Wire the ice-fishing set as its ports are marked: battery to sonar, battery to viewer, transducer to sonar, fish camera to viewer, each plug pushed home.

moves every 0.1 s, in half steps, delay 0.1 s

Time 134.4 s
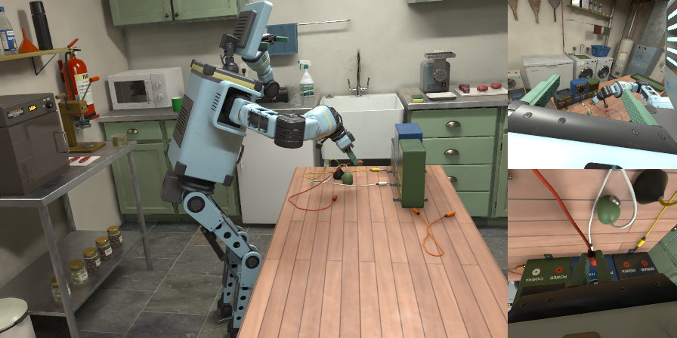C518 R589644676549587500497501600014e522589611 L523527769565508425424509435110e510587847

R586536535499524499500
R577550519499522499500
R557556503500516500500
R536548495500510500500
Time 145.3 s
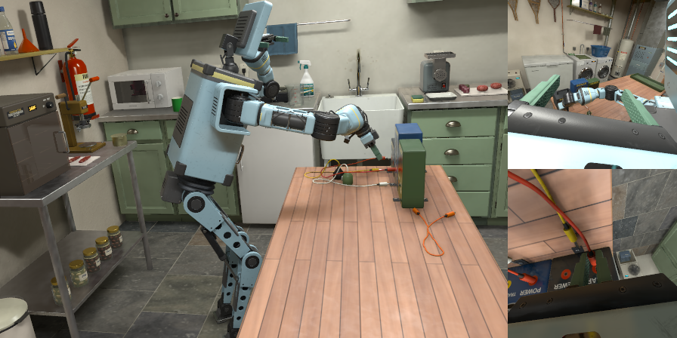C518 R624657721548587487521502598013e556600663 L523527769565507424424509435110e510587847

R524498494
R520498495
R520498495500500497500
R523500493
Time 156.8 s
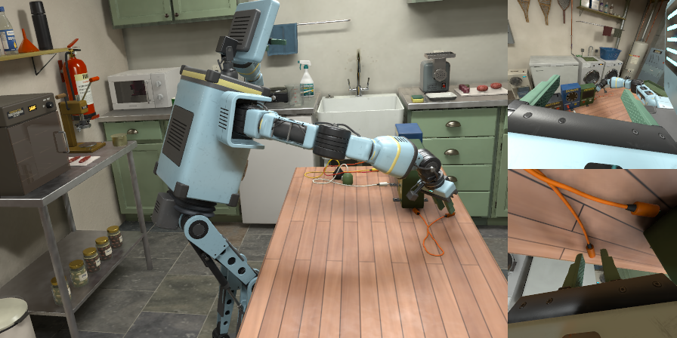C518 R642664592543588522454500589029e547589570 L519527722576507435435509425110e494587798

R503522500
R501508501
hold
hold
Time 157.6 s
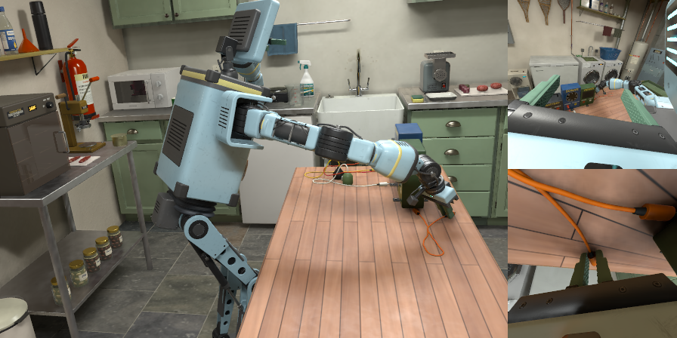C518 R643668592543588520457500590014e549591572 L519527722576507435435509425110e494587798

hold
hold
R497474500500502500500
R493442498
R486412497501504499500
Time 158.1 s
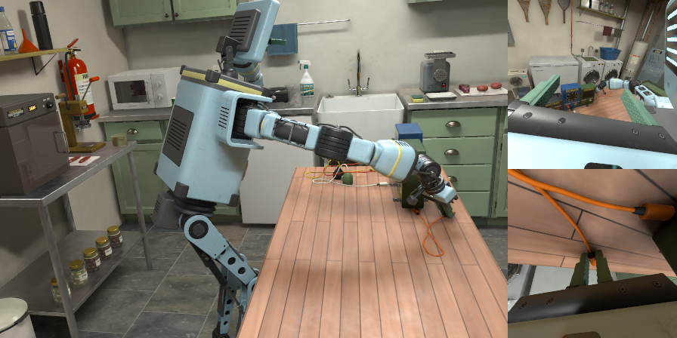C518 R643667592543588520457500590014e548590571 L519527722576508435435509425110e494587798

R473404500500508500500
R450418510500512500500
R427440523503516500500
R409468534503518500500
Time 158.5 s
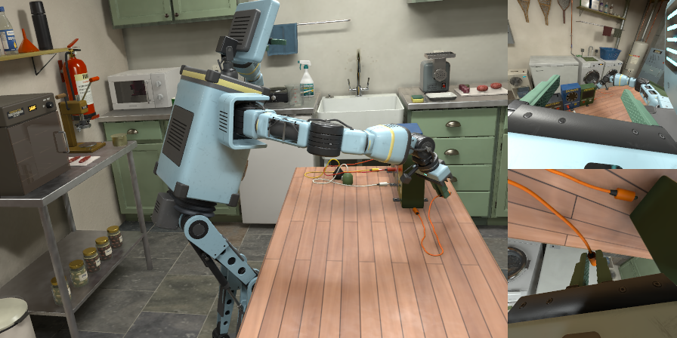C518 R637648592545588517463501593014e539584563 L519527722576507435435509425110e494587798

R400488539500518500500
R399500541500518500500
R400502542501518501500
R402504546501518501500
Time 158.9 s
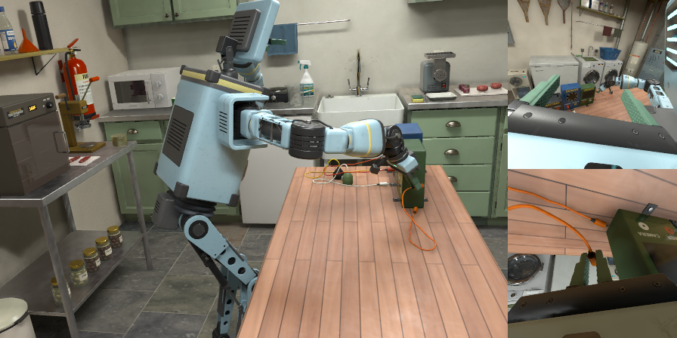C518 R617643599548587510476501597014e525581554 L519527722576507435435509425110e495587798

R405504554501520501500e474504489 Le499500501
R424504571501522501500
R449502590500522500500
R477504602499520501500
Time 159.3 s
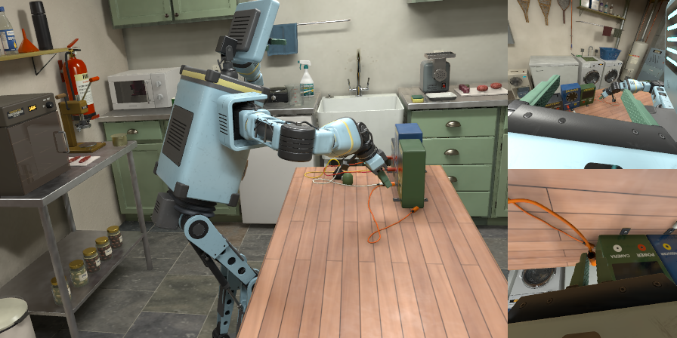C518 R597643611550586503492501600014e520581551 L519527722576507435435509425110e494587798

R499502609500520500500
R510506610500520500500
R518512603500520500500e606506590
R532530582500520500500
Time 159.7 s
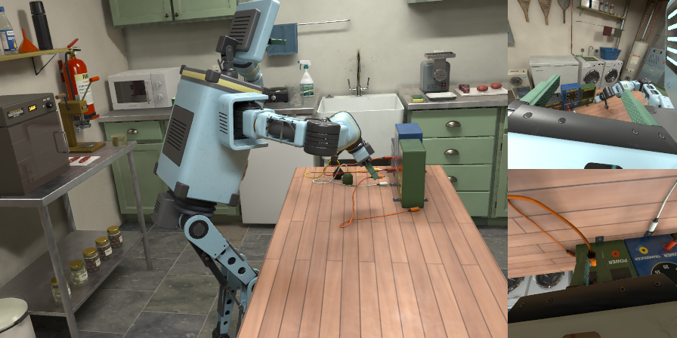C518 R595644633551586495507502600014e541583564 L519527722576508435435509424110e494587798

R543550556501518499500
R541556525501512499500
R534546502500508500500
R519526494
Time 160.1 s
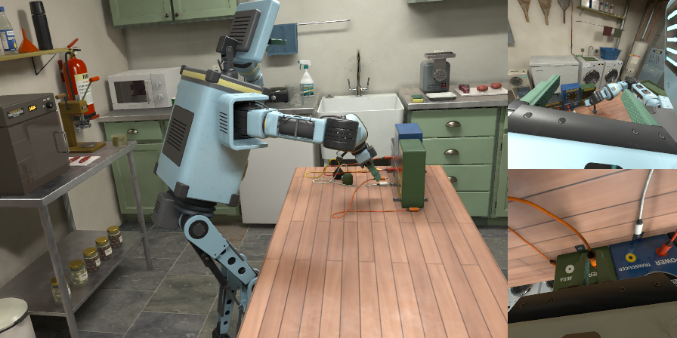C518 R602653646550586488519502598014e555587580 L519527723576508435435509424110e494587798

hold
hold
hold
R516500496
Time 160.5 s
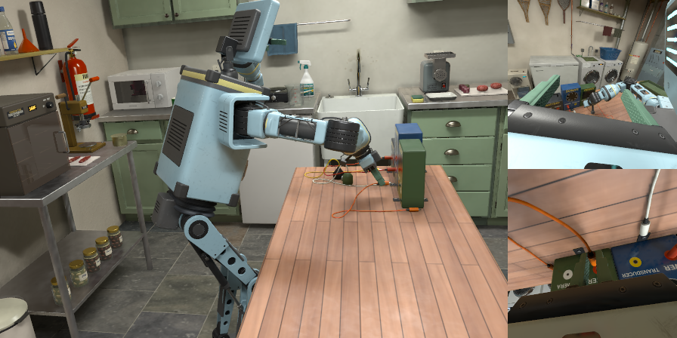C518 R605656646550586487521502598014e556588581 L519527722576507435435509425110e494587798

R531500493501500499500
R534500493
R527500494500500497500
R523500495
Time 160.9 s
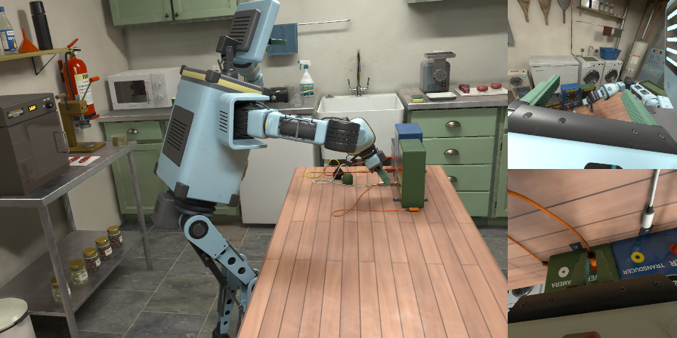C518 R611657644550586488521502598014e556588582 L519527722576507435435509425110e494587798

R520500495499500499500
R520498495
R526498493
R531500493500500494500
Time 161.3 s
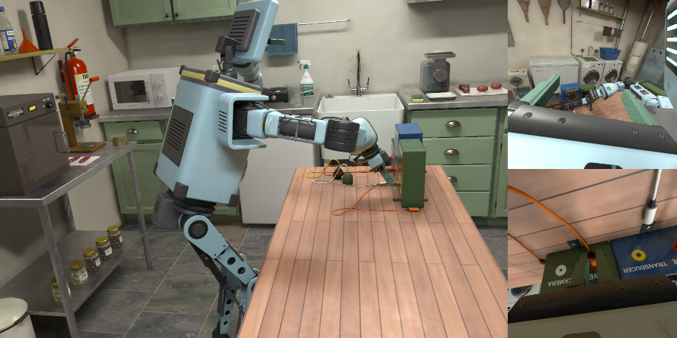C518 R613657644550586487521502598014e557588582 L518527722576507435435509425110e494587798

R533500492
R530500492
R530500492499502493500
hold
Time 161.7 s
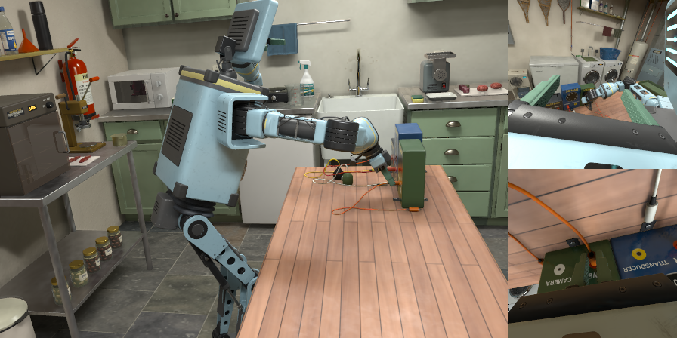C518 R614657644549586488520502598014e557588583 L518527723576507435435509425110e494587798

hold
R517500495
R506500497e500494500
R500500500
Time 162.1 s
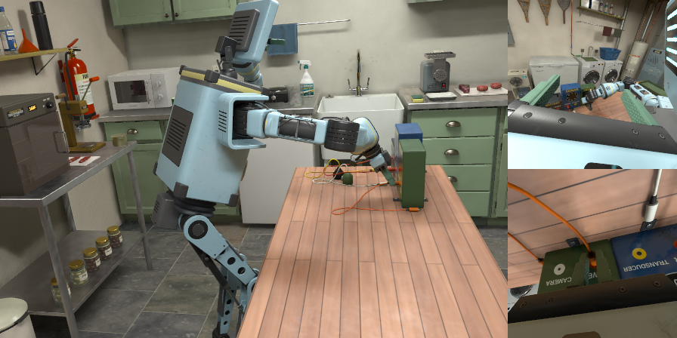C518 R614657644550586488521502598014e557588583 L519527722576507435435509425110e494587798

R497500500
R496500501
hold
hold
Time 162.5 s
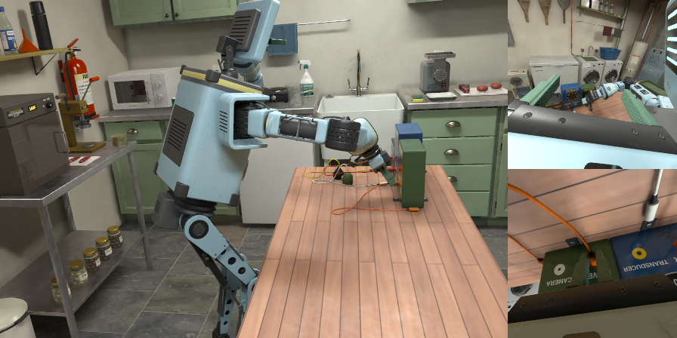C518 R614657644552584487521502598014e557588582 L519527722576507435435509425110e494587798

R496500501500500500516
hold
hold
R499500499
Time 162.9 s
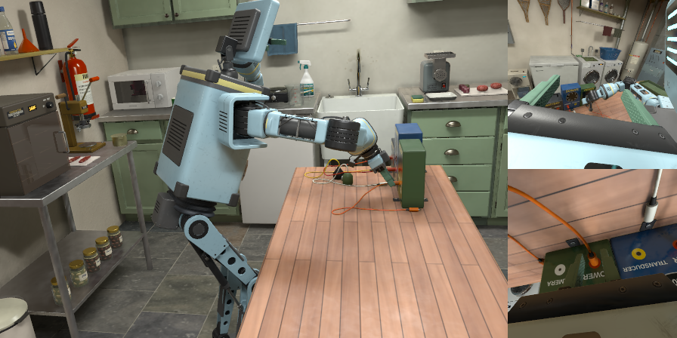C518 R613657644552584487521502598030e557588582 L519527722576507435435509425110e494587798

hold
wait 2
R480486505499500501489
R460474504500498503500
R454474477501496507500
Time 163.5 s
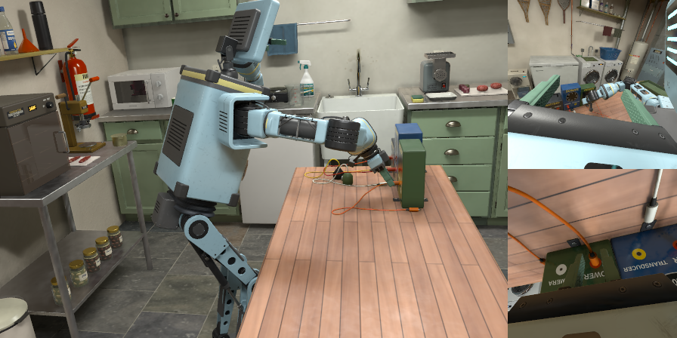C518 R611656644552585487521502598026e557587582 L519527722576508435435509425110e494587798

R457484441502496511500
R471498418504494513500
R486510407504494513500
R494516408502494514500
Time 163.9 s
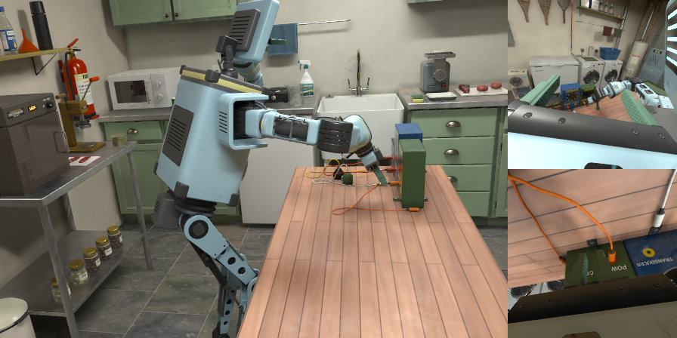C518 R603652636547588489518502598019e548585570 L519527722576507435435509425110e494587798

R496514412502494514500
R496512428501496510500
R498508448501496507500
R500504473
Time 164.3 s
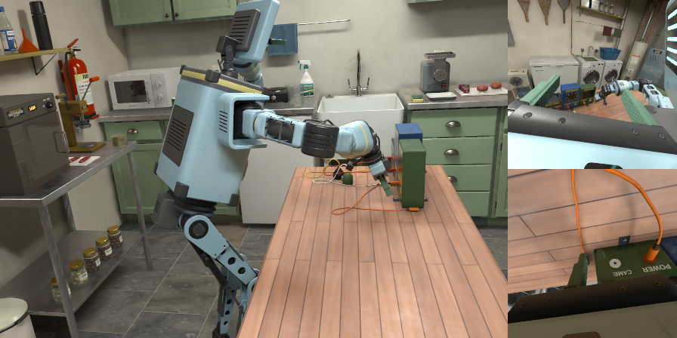C518 R602655615538592493513502599019e536584560 L519527722576507435435509425110e494587798

R500502492
hold
hold
R506522497500502500500
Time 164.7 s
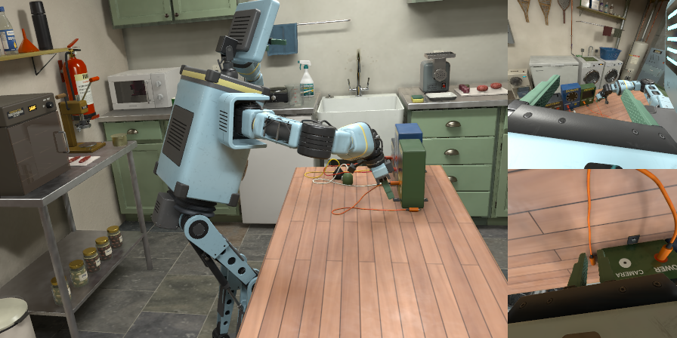C518 R602656612536593494512502599019e534583559 L519527722576507435435509425110e494587798

R510544496
R510554496
R509548498
R504536499
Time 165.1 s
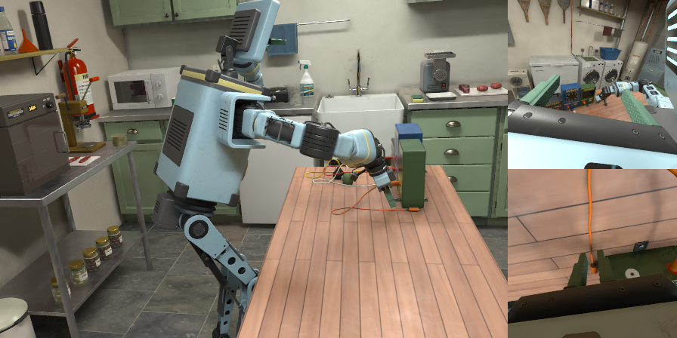C518 R604665611536593494513502599019e536585560 L519527722576508435435509425110e494587798

R501522499
hold
R500504500
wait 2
R500504500500500500481
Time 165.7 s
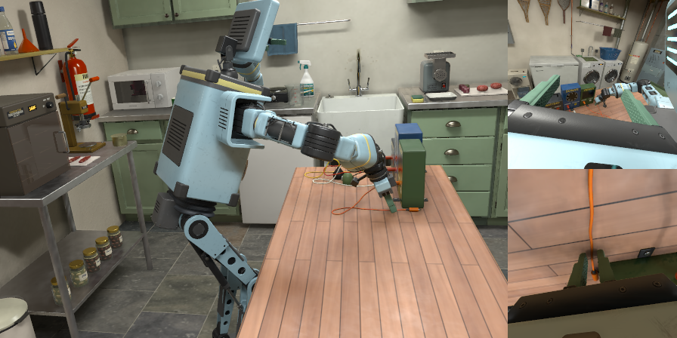C518 R604668611536593494513502599019e537586561 L519527722576507435435509425110e494587798

hold
hold
hold
hold
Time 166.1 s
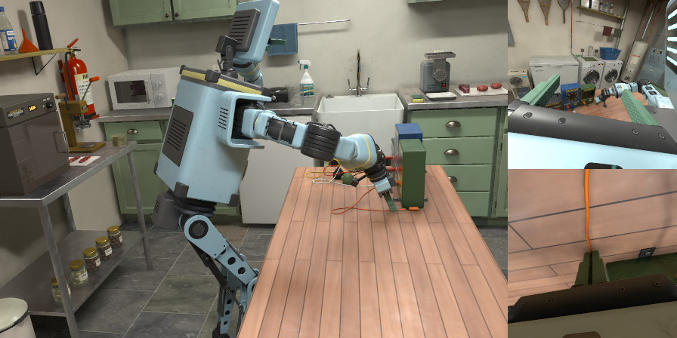C518 R604668611536593493513502599003e537586561 L519527722576507435435509425110e494587798

hold
R477496510
R451490518
R434488514499500501500
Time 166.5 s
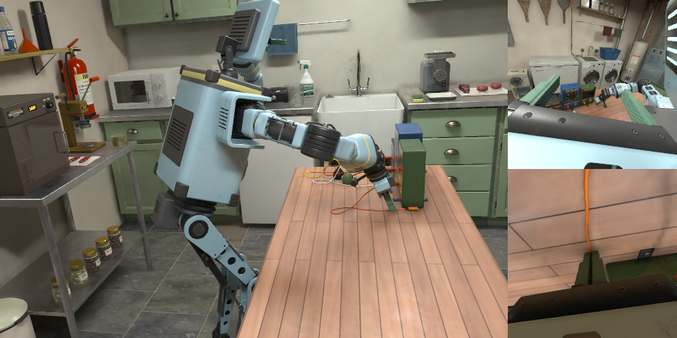C518 R602668612536593493513502599003e537586561 L519527722576508435435509425110e494587798

R427494509
R433504504499502501500
R446510500497502503527
R469508499
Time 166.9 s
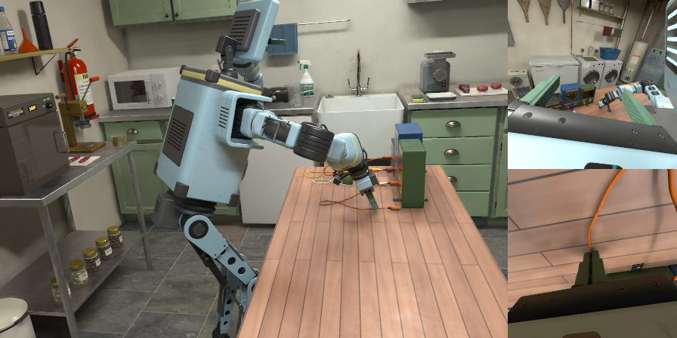C518 R588667614536593493513503599003e531585557 L519527722576507435435509425110e494587798

hold
hold
hold
hold
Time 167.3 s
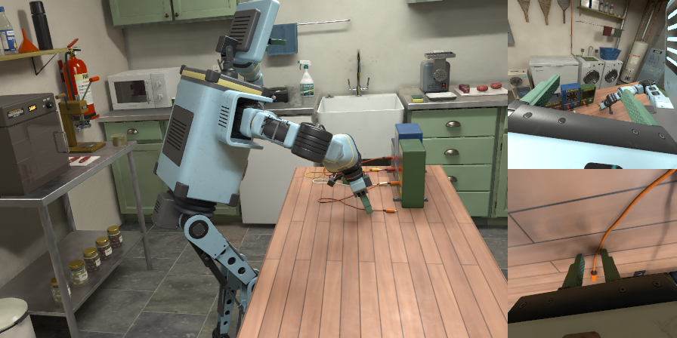C518 R584667613535593491514504599030e530585557 L519527722576507435435509425110e494587798

hold
R516478494500508494500
R532458487499516490500
R545458484498522486500
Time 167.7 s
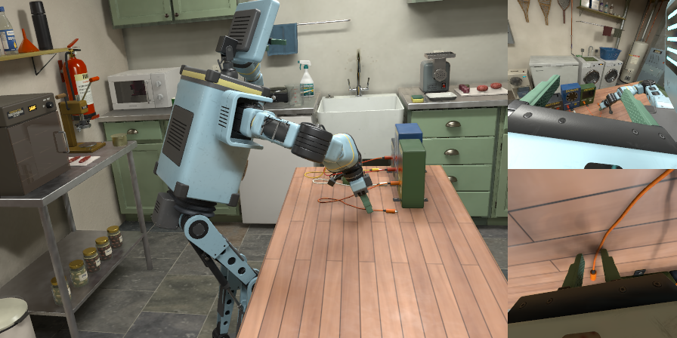C518 R585666613536593491516504599030e530584556 L519527722576507435435509425110e494587798

R553468481498524483500
R549478482498522486500
R536486489498518489500
R519492494
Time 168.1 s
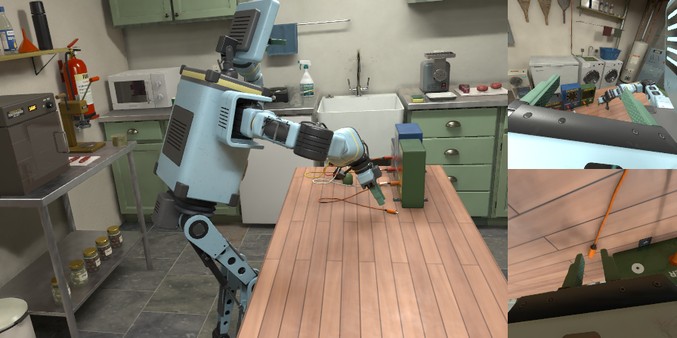C518 R596658609544588483532502595030e532584558 L519527722576507435435509425110e494587798

hold
hold
hold
R501506499500510500500
